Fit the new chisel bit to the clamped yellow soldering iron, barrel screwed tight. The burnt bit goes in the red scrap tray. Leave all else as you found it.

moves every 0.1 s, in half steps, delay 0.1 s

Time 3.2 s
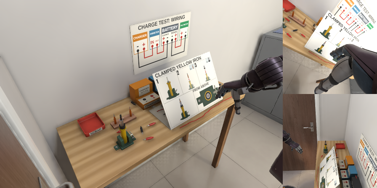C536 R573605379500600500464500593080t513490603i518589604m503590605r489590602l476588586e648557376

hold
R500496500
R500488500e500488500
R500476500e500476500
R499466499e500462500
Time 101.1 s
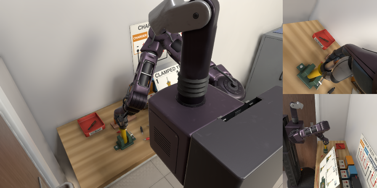C536 R472641395500600499445501583019t512523604i520555605m505553604r492536547l482535543e513556418

R497500495502608499500t505526490e436488434
R495500496502608499500t505525491i498489497e444476429
R495498496500600500500t505523492i498490497m499491496e459482441
R496498498500568500500t505521492i498491497
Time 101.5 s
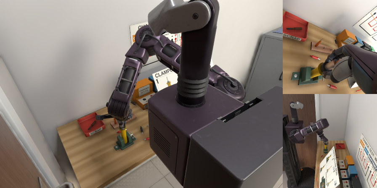C536 R472641394500600500516500599018t512524604i520555605m505554605r492536547l482535543e502553405

Rt505518494i499492498m500492497
Rt505516495m500493497
Rm500494498
Rt504515496
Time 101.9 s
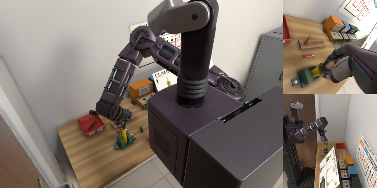C536 R472641394500600500536500593019t513523604i520556605m505553605r492536547l482535543e501553404

R496500500501496502500t502508498i499496499m500497499
R496500500500492500500t500501500i499500500m501500500
R496500500500468500500t500498500i500502500m500502500e510498513
R497500499500430500500t500496500i500504500m500504500e524508535
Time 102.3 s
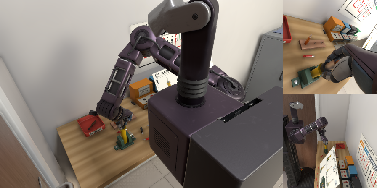C536 R472641394500600500533500595021t512522605i520557605m505554605r492536547l482535543e501553405

R497500499498400501500t500492500i501509500m500509500r500500501l500500501e542514556
R499500498498392501500i500508500m500509500r500499504l500499503e556526571
R501500497500392500500t500496500i500503500r500499503
R501500497501390502500m500502500r500499505l500499505
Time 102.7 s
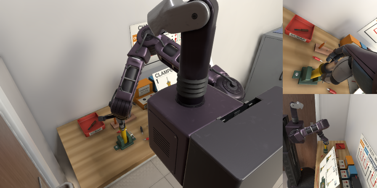C536 R472641394500600499466501594037t512515605i520565605m505563605r492535550l482534545e512556417

R501500497500390500500r500499504
R501500497500390500500r500499504l501499503
R500500500500392500500r500500502l500500501
R500500500498390501500l500500501e566476520
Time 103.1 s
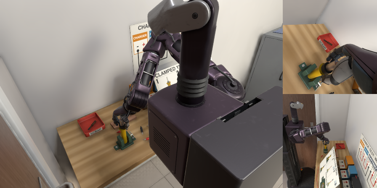C536 R472641394501600500415501553037t512514605i520564605m505564605r492534554l482533549e523554424

R499498498498392501500t500501500
R499498498500392500500
R497498499500392500500
R497500499499390498500
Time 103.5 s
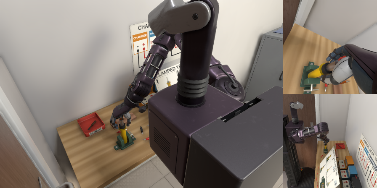C536 R472641394500600501405500470037t512515605i520564605m505564605r492534555l482533550e531547424

R497498499499390498500e459496479
R499498498500392500500e468524498
R502500499500392500500e476552515
R502502499500392500500e478572521
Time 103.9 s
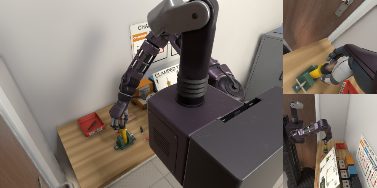C536 R472641394499600500453500412036t512515605i520564605m505564605r492534555l482533550e524551423

R500502500502392499500e475584520
R500500500502392499500e467586511
R500500500502392499500e453568492
R499500498502392499500
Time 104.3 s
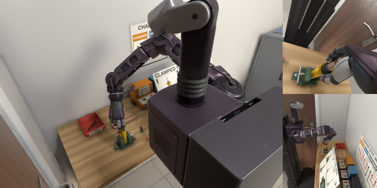C536 R472641394499600500528500404036t512515605i520564605m505564605r492534555l482533550e518566425

R498498497502416499500
R499498494502454499500e469500477
hold
hold
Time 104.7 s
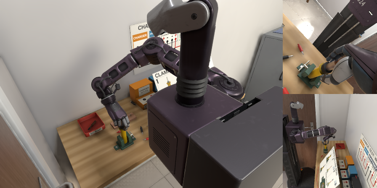C536 R472641394500600501569501428036t512515605i520564605m505564605r492534555l482533550e511568420

hold
R500500496500502500500t500505500i500494500m500494500
R500500496500506500500i500490500m500490500
R501500497500512500500t500505500i500495500m500495500
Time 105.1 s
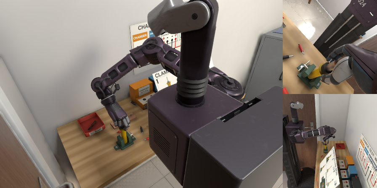C536 R472641394500600501569501427031t512517605i520561605m505561605r492534555l482533550e511568420

R502500499500524500500t500505500i500495500m500495500
R499500498500558500500t500505500i500499500e538504528
R499498498500594500500t501508498i499496499m500497499
R502500499500614500500t503524491i498488496m500489495r500500498l501500498e584496549
